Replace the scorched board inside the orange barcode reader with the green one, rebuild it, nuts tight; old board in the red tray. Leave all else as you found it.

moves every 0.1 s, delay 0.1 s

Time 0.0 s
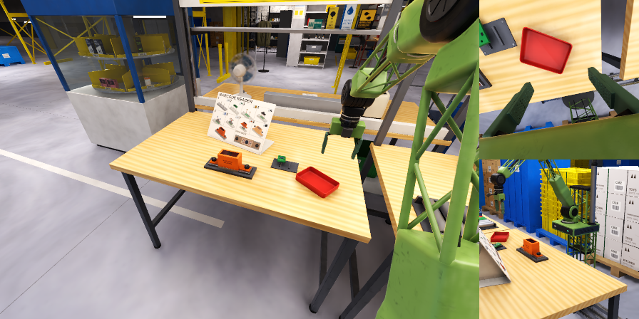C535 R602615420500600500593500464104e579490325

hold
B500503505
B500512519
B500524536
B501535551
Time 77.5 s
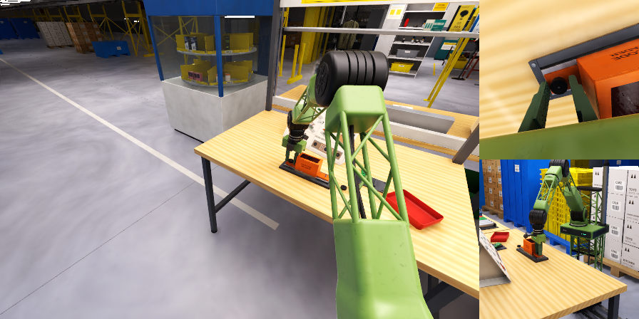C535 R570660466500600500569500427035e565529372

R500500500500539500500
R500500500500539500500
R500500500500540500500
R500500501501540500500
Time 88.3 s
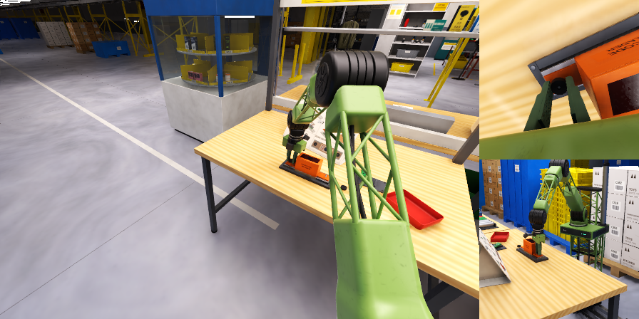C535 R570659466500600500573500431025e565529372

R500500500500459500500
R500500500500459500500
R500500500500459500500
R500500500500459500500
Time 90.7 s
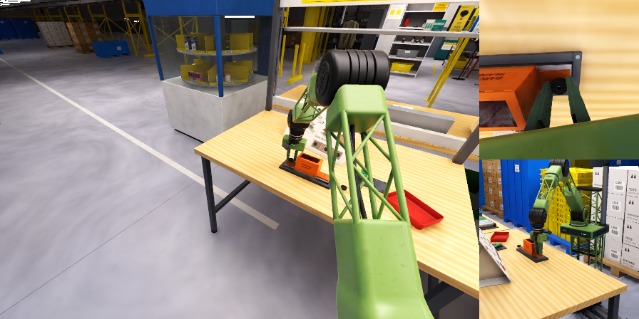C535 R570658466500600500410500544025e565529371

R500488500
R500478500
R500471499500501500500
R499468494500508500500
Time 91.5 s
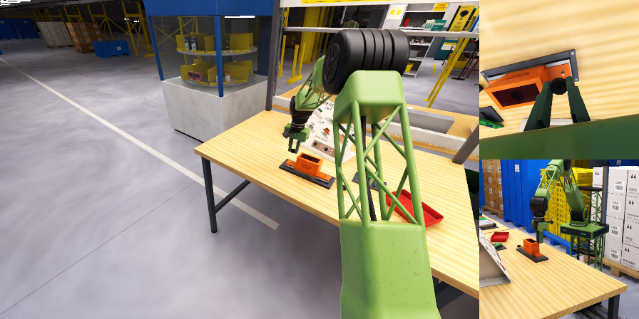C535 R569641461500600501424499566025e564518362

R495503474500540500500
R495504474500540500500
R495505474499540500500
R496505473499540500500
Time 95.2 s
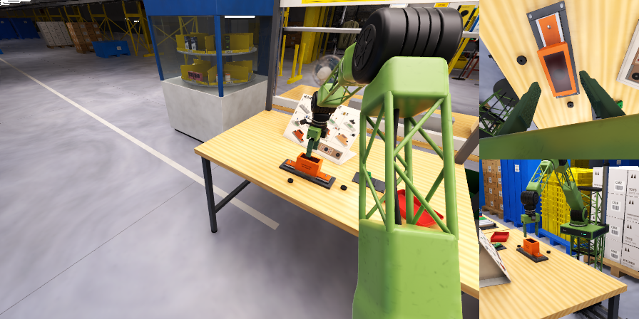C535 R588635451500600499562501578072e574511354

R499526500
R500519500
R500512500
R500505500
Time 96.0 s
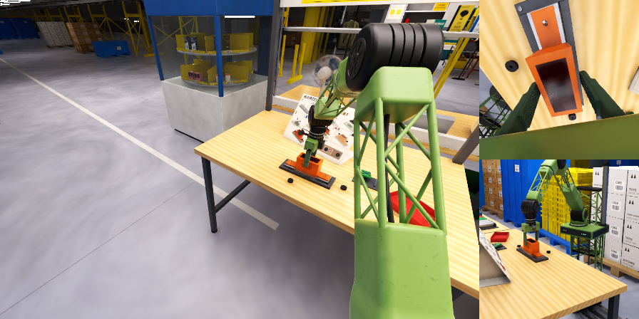C535 R588648451500600500562500578071e575516359

hold
hold
hold
R500500500500500500492
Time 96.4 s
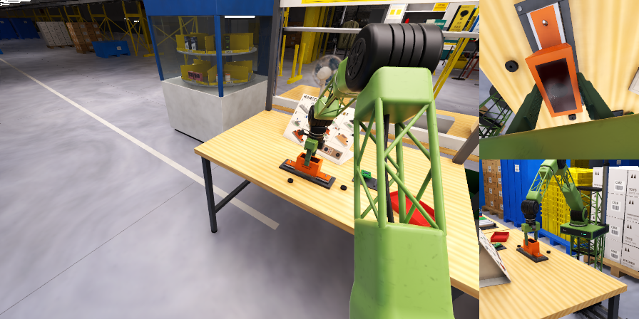C535 R588648451500600499562500578058e575516359

hold
hold
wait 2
R500495500
R500489500
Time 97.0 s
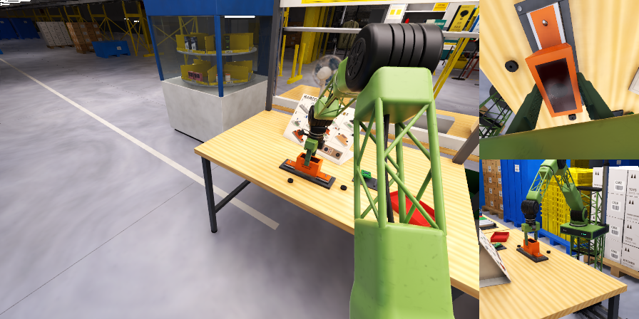C535 R588648451500600499562500578058e575516359

R500479500
R500472500
R500468499
R500468500
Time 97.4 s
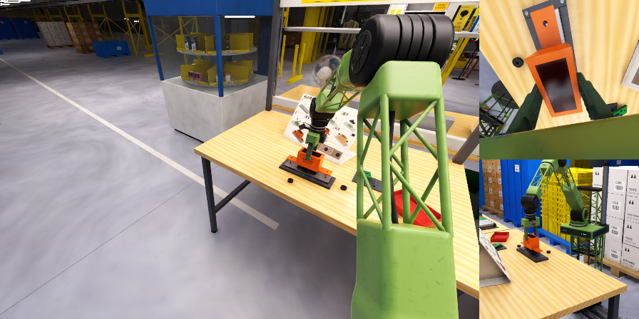C535 R588638451500600499562500578058e574513356

R500467500
R500468499
R503468494
R508470487
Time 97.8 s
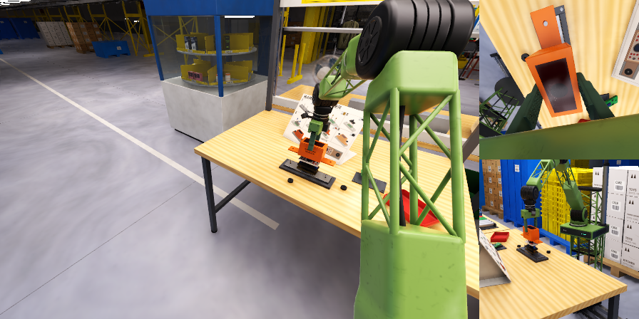C535 R588624450500600499562500578058e574508350

R515482474
R521495463
R524503457
R525507456
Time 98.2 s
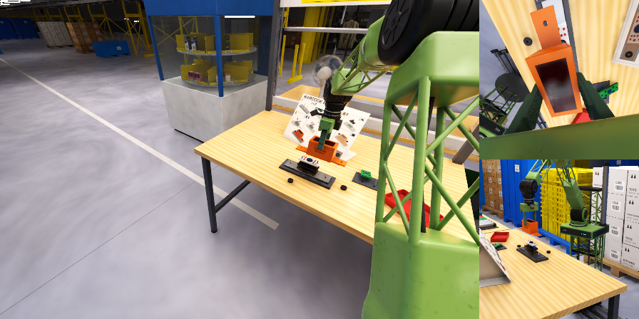C535 R596618438500600500562500578058e576500340

R525508456
R525508455
R525507455
R524507456
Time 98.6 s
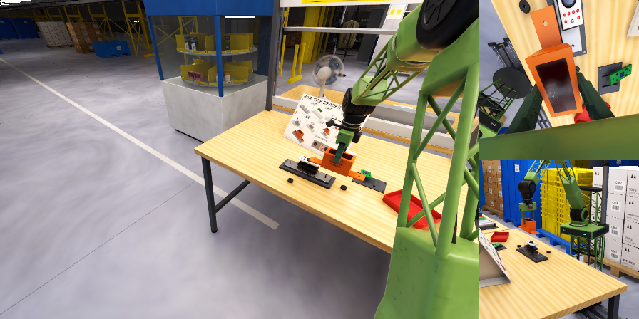C535 R607622418500600500562500578058e581493328

R524508457
R524510458
R520517464
R514525473
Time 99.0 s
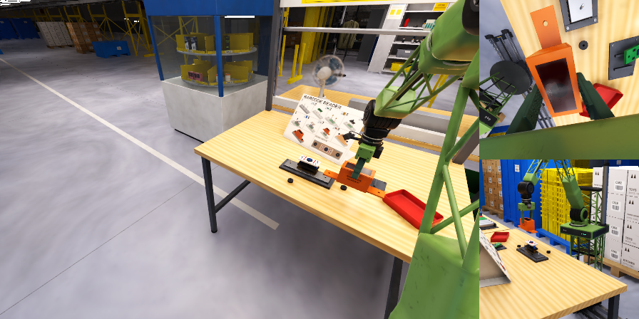C535 R617627399500600500562500578058e586488318

R508530486
R504532494
R501532499
R500531500
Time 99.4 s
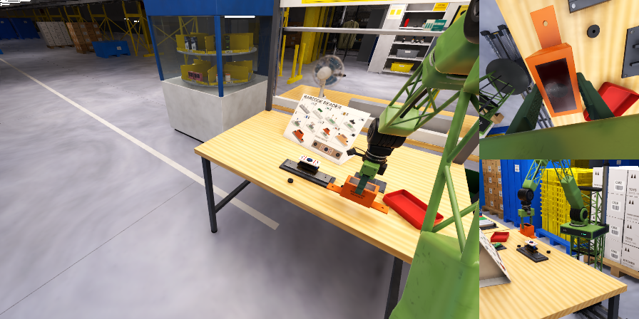C535 R620640393500600499562501578058e591490321

R500528500
R500525500
R500517499
R500510500500500500514
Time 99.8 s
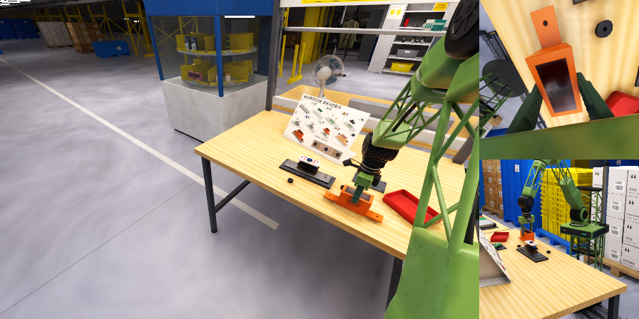C535 R620653393500600499562501578058e594496329

R500504500
hold
hold
hold
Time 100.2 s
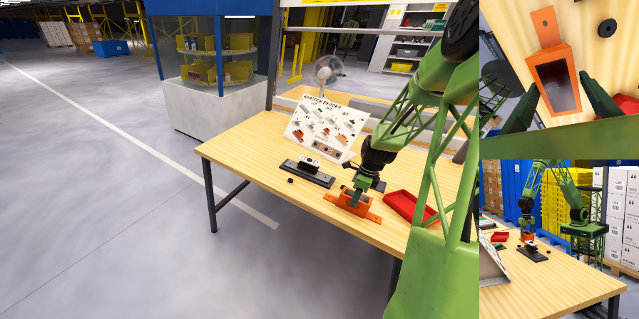C535 R620654394500600499562500578072e595497331

hold
R500495500
R500489500
R500480500
R500471501
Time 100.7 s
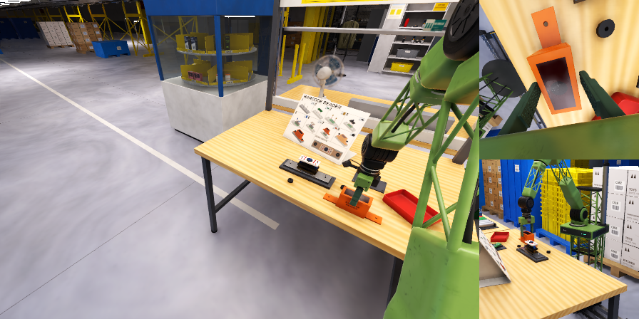C535 R620652393500600499562500578072e594496329

R498463502
R496461506500500500482
R490468519
R482479531
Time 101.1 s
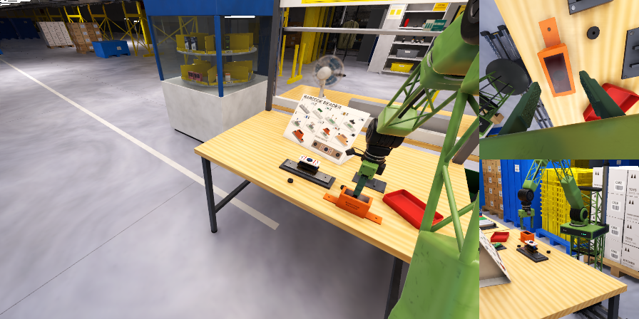C535 R619637395500600500562500578072e590490321

R477489540500500500500
R476495543
R476498544
R475499545
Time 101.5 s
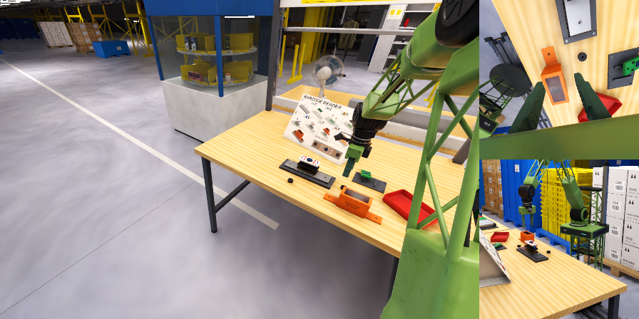C535 R611630411500600500562500578054e585493327

R475497544
R476498544
R476498544
R476499544
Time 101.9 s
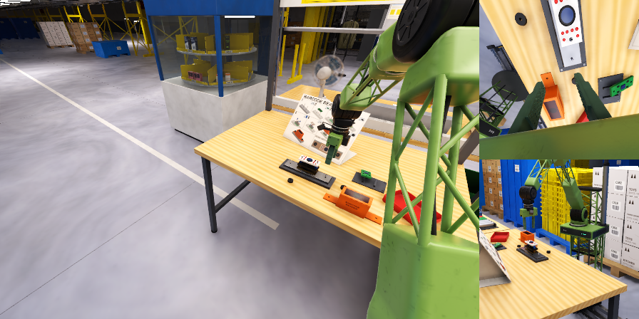C535 R600629431500600499562500578054e579500339

R477505541
R480512535
R487521523
R494528510
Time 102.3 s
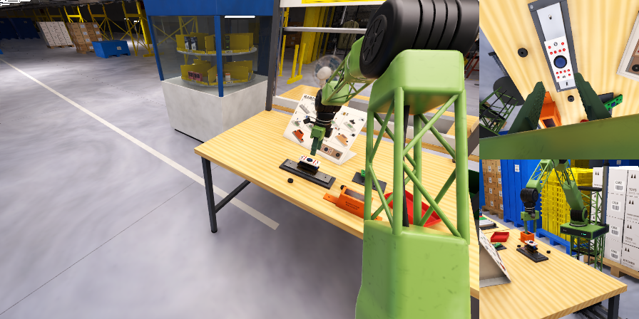C535 R590631448500600499562500578054e575509351

R499530503
R500528501
R500520500
R500512499
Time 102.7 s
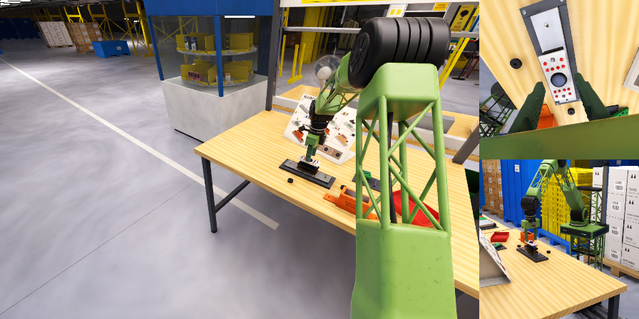C535 R588644451500600500562500578054e575515357

hold
R500501500
R500500500500500500485
R500500500
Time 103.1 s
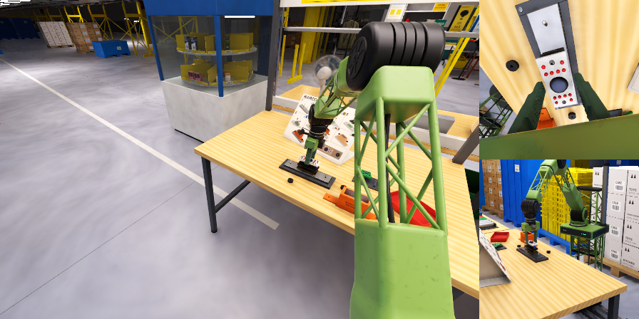C535 R588647451500600500562500578054e575516359

hold
hold
hold
R500500500500500500495
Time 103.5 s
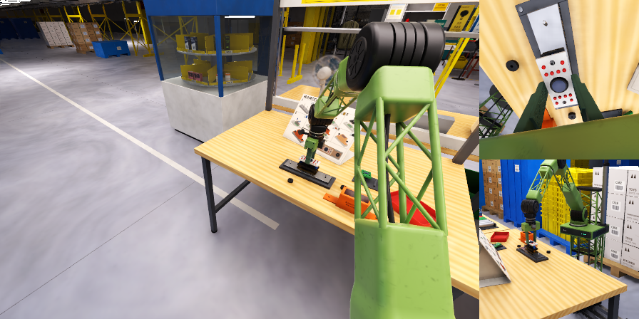C535 R588647451500600500562500578043e575516359

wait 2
R500495500
R500489500
R500480500
R501473501
